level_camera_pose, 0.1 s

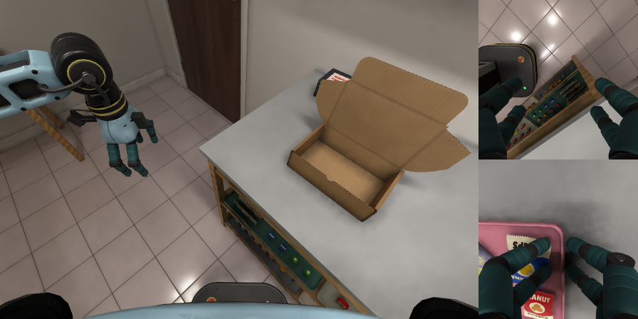R 830 519 1, 18 98 -9, -68 19 71, 17, tips 19 -16 130, 19 17 131, -19 17 131, -19 -16 131. L -229 391 292, 1 100 0, 1 0 100, 78, tips 19 48 131, 19 -47 131, -19 -47 131, -19 47 131. Base. Head 1 55. Camera 1341, 0 82 58, 100 0 0
R707630250518598491432519571017t500500500i500500500m500500500r500500500 L443598323501600500501500600078t500500500i500500500m500500500r500500500 B500500500 E500500

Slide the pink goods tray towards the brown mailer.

R707630250518598491432519571019t500498501r500499500 L443598323501600500501500600079
